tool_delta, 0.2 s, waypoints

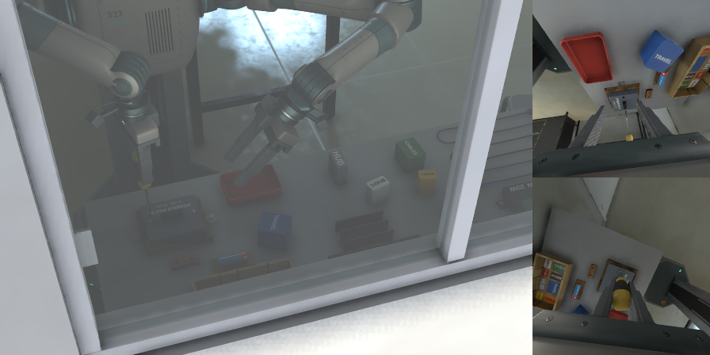R -273 1259 1289, -1 100 1, -50 -1 87, 29. L -83 1311 1353, -64 75 -19, 28 0 -96, 70. Base. Camera 1446, -1 70 71, 100 1 0

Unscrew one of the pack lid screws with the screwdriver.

R500500506500500501471 L500500500500500500500 B500500500
